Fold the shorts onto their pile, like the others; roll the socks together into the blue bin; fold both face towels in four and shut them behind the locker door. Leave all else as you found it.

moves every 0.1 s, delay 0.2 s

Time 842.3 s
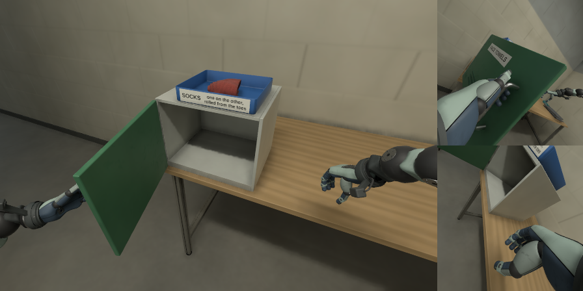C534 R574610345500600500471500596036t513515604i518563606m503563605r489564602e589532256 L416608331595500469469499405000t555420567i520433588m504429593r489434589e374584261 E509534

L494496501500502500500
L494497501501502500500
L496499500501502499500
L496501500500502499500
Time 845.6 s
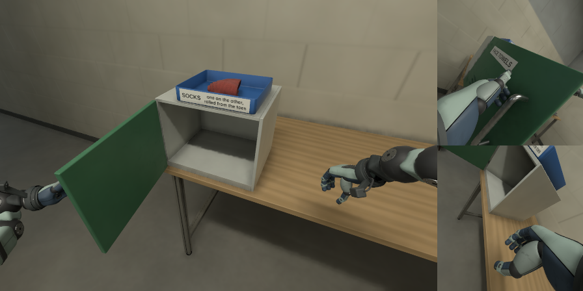C534 R574610345500600500471500596036t513515604i518563606m503563605r489564602e589532256 L407607342592500460460500408000t555420567i520433588m504429593r489434589e383603274 E509534

L485499502
L484499501e505498508
L484499500e503495507
L486498499e504495507
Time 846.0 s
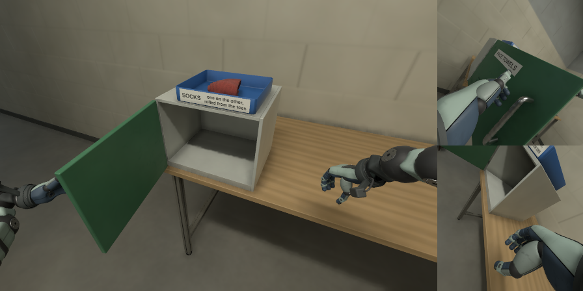C534 R574610345500600500471500596036t513515604i518563606m503563605r489564602e589532256 L400608343592500461461500408000t554420567i520433588m504429593r489434589e386604278 E509534

L491498498e504497508
L496499498e503498505
hold
hold
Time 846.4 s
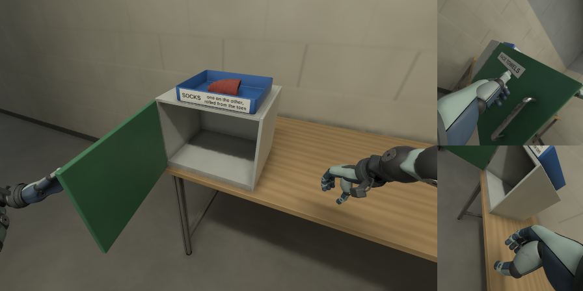C534 R574610345500600500471500596036t513515604i518563606m503563605r489564602e589532256 L395607343592500461461500408000t555420567i520433588m504429593r489434589e387603280 E509534

hold
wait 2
B494502500
B484504500
B473507500
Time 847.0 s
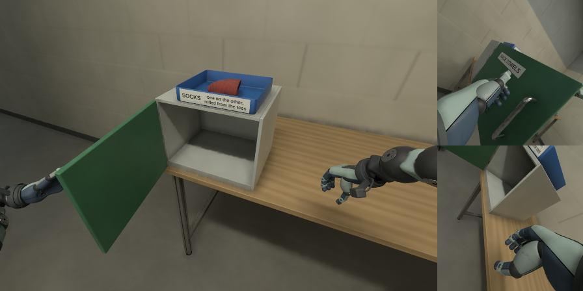C534 R574610345500600500471500596036t513515604i518563606m503563605r489564602e589532256 L395608343592500461461500408000t555420567i520433588m504429593r489434589e387603280 E509534

B463509500
B454512501
B446514501
B441515501
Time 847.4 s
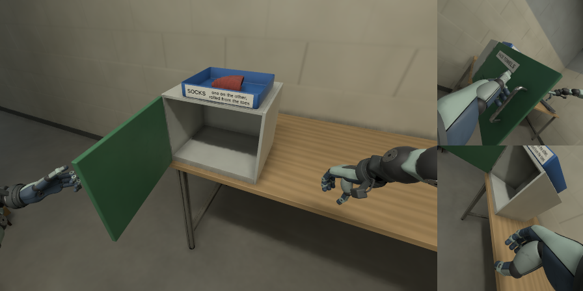C535 R574610344500600500471500596036t513515604i518563606m503563605r489564602e590532257 L395607343592500461461500408000t555420567i520433588m504429593r489434589e387602281 E509534

B438516500
B437517500
B437517500
B440515501
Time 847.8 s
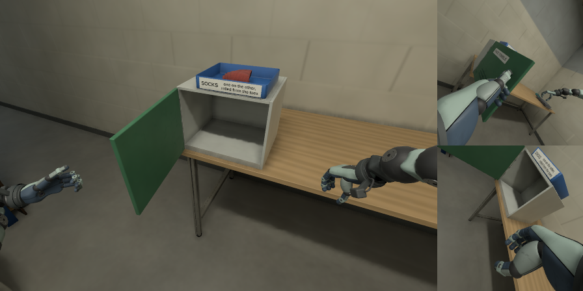C534 R574610344500600500471500596036t513515604i518563606m503563605r489564602e591532259 L395607343592500461461500408000t555420567i520433588m504429593r489434589e388602283 E509534

B444514501
B451513501
B459511500
B468508500
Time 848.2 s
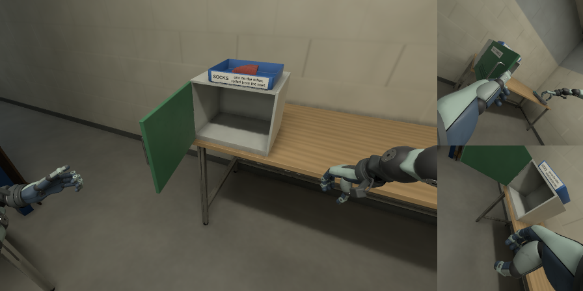C534 R574610345500600500471500596036t513515604i518563606m503563605r489564602e591533260 L395607344592500461461500408000t555420567i520433588m504429593r489434589e388603283 E509534

B479505500
B490502500
B498499498
B500497494
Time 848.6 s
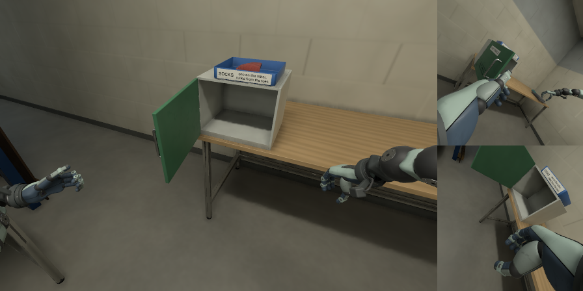C534 R574610346500600500471500596036t513515604i518563606m503563605r489564602e590533258 L396607344592500461461500408000t555420567i520433588m504429593r489434589e388603282 E509534

B499494487
B497490481
B496486475
B495483469
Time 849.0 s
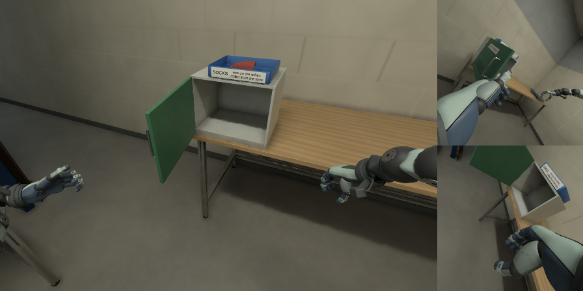C535 R574610344500600500471500596036t513515604i518563606m503563605r489564602e589533257 L395608343592500461461500408000t555420567i520433588m504429593r489434589e386602278 E509534

B494481463
B493478458
B493475453
B492473448
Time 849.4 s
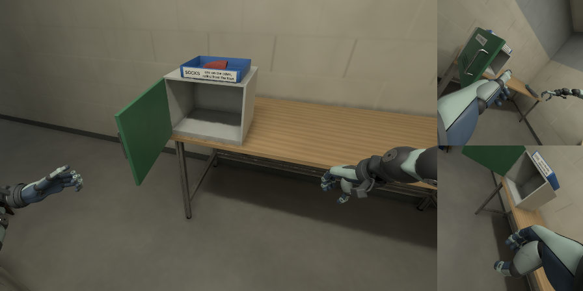C534 R574610345500600500471500596036t513515604i518563606m503563605r489564602e588533258 L395608343592500461461500408000t555420567i520433588m504429593r489434589e384602278 E509534

B491470443
B490468439
B490466435
B489464431
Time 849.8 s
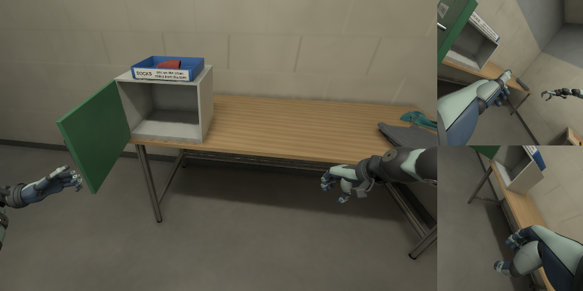C534 R574610344500600500471500596036t513515604i518563606m503563605r489564602e587532259 L395608343592500461461500408000t555420567i520433588m504429593r489434589e384602277 E509534

B488462427
B488460424
B487459421
B487458419
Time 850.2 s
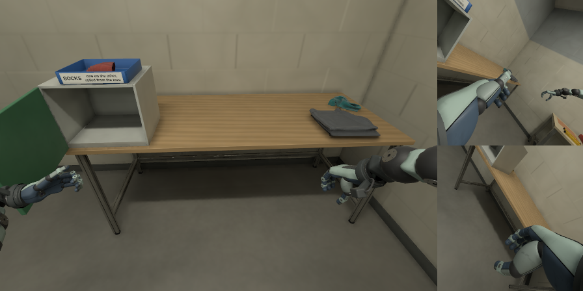C535 R574610344500600500471500596036t513515604i518563606m503563605r489564602e586532259 L395608343592500461461500408000t555420567i520433588m504429593r489434589e383602277 E509534

B486457418
B486456417
B485456415
B485456414
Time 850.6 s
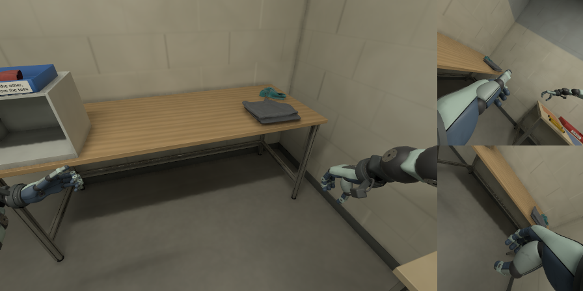C535 R574610344500600500471500596036t513515604i518563606m503563605r489564602e586532259 L395608343592500461461500408000t555420567i520433588m504429593r489434589e382602277 E509534

B486456415
B486456416
B486456416
B486457417
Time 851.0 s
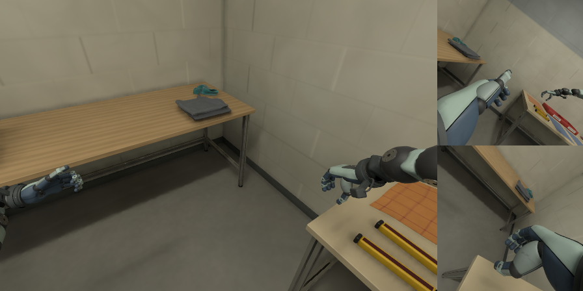C534 R574610344500600500471500596036t513515604i518563606m503563605r489564602e585532260 L395607343592500461461500408000t555420567i520433588m504429593r489434589e382602277 E509534

B486458419
B487459422
B487460424
B488462426
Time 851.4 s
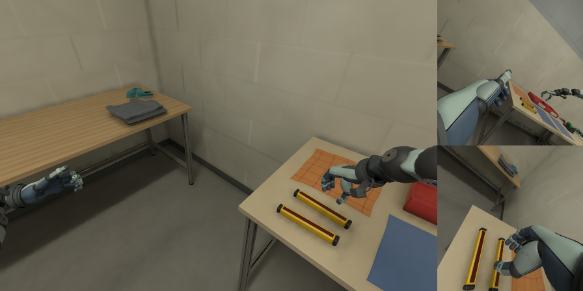C535 R574610344500600500471500596036t513515604i518563606m503563605r489564602e585532259 L395607343592500460460500408000t555420567i520433588m504429593r489434589e382602277 E509534

B489464430
B490465434
B490467438
B491470442
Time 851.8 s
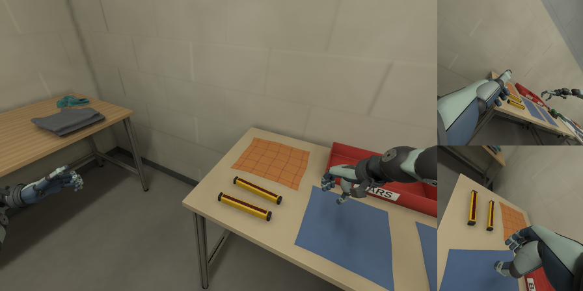C534 R574610345500600500471500596036t513515604i518563606m503563605r489564602e586532259 L395607343592500461461500408000t555420567i520433588m504429593r489434589e383603278 E509534

B492472447
B493475452
B493477457
B494480462
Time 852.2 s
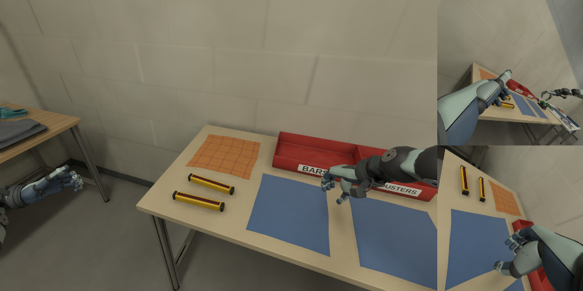C534 R574610345500600500471500596036t513515604i518563606m503563605r489564602e589532256 L395607343592500461461500408000t555420567i520433588m504429593r489434589e386603280 E509534

B495483468
B496487474
B497490480
B499493486
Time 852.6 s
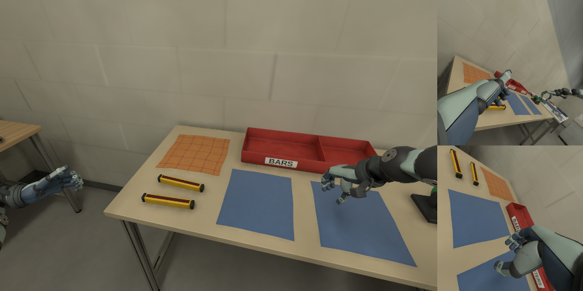C534 R574610345500600500471500596036t513515604i518563606m503563605r489564602e588532258 L395607343592500461461500408000t555420567i520433588m504429593r489434589e385603279 E509534

B500495492
hold
hold
hold
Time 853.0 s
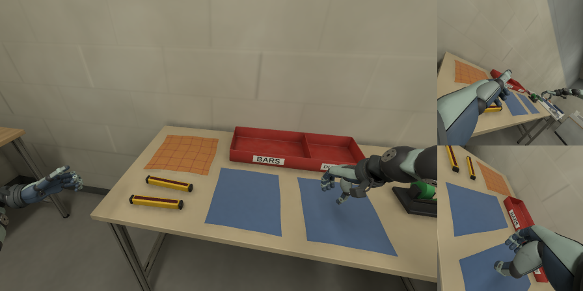C534 R574610345500600500471500596036t513515604i518563606m503563605r489564602e589533257 L395607343592500461461500408000t555420567i520433588m504429593r489434589e386603280 E509534

hold
hold
hold
R501498499 L502497498
R501493499e499495502 L501492498e501494502
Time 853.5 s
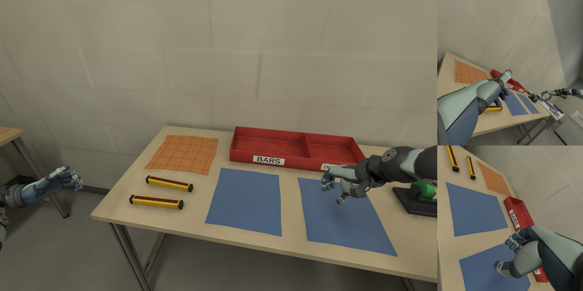C534 R574610345500600500471500596036t513515604i518563606m503563605r489564602e590532256 L395608343592500461461500408000t555420567i520433588m504429593r489434589e387603280 E509534

R501485499e500487502 L501485498e502486503
R501478498e500480502 L501478498e501479502
R501474498e499478501 L502473498e500476500
R501474498e498478501 L502472498e500477500
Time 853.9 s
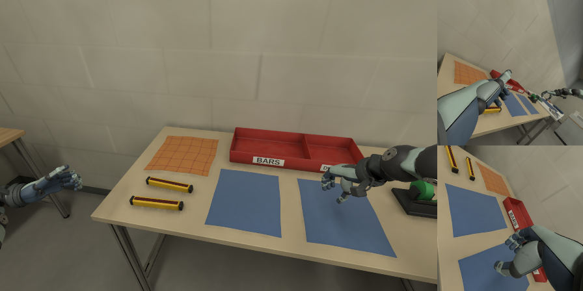C534 R574609345500600500471500596036t513515604i518563606m503563605r489564602e589532256 L395607343592500461461500408000t555420567i520433588m504429593r489434589e387602280 E509534

R500478499e499480502 L501477498e501479502
R500479499e499481503 L501479498e502480502
R501480499e499481502 L502479499e502480502
R501480499e499481502 L502480498e502480502
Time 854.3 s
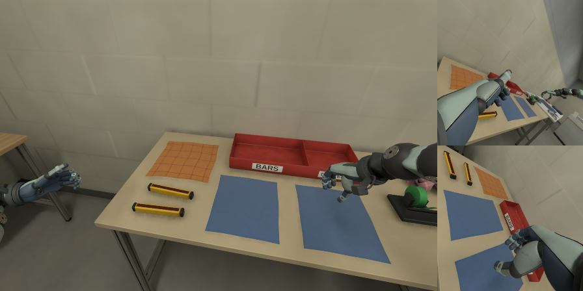C534 R574608345500600500471500596036t513515604i518563606m503563605r489564602e589532256 L395606343592500461461500408000t555420567i520433588m504429593r489434589e386602279 E509534

R501485498e500482504 L501484498e503482503
R501492498e501489504 L501491498e504489504
hold
hold
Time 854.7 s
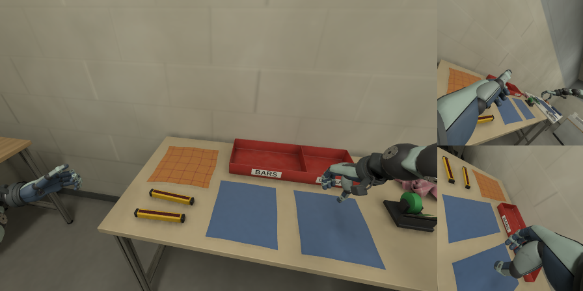C534 R574609345500600500471500596036t513515604i518563606m503563605r489564602e589532256 L395607343592500461461500408000t555420567i520433588m504429593r489434589e386602280 E509534

hold
hold
hold
E490507
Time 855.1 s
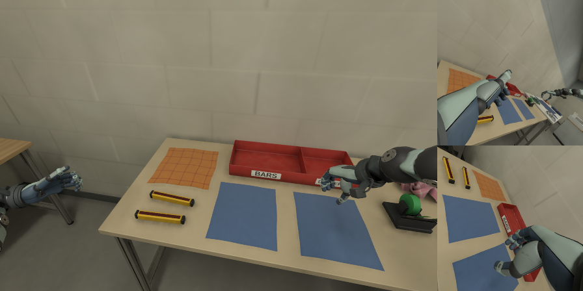C534 R574610345500600500471500596036t513515604i518563606m503563605r489564602e589533256 L395608343592500461461500408000t555420567i520433588m504429593r489434589e387603280 E509534

E473518
E462525
E468521
hold
